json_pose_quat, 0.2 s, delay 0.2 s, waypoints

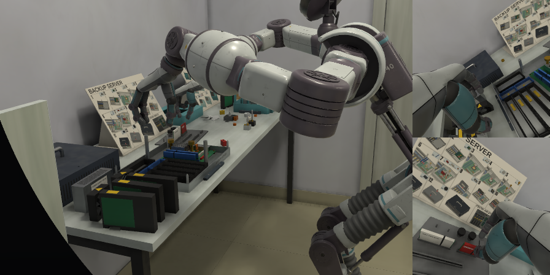R 789 -125 879, 11 1 -99, 99 -7 10, 9, tips 21 37 153, 23 79 155, 9 54 92. L 591 459 1016, 1 0 -100, -100 1 -1, 63, tips 22 -17 153, 30 -99 154, 6 -100 154. Base. Camera -33 1528 1325, 38 -88 -29, -92 -39 -4
{"right": {"position": [0.789, -0.125, 0.879], "rotation": [0.033, 0.731, 0.680, 0.042], "gripper": 0.009, "thumb": [0.021, 0.037, 0.153], "index": [0.023, 0.079, 0.155], "middle": [0.009, 0.054, 0.092]}, "left": {"position": [0.591, 0.459, 1.016], "rotation": [0.002, -0.705, 0.710, -0.002], "gripper": 0.063, "thumb": [0.022, -0.017, 0.153], "index": [0.030, -0.099, 0.154], "middle": [0.006, -0.100, 0.154]}, "base": [0.000, 0.000, 0.000]}

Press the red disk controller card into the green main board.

{"right": {"position": [0.789, -0.123, 0.857], "rotation": [0.030, 0.732, 0.679, 0.042]}, "left": {"position": [0.590, 0.458, 1.016], "gripper": 0.062, "thumb": [0.021, -0.016, 0.153], "index": [0.031, -0.099, 0.154]}}
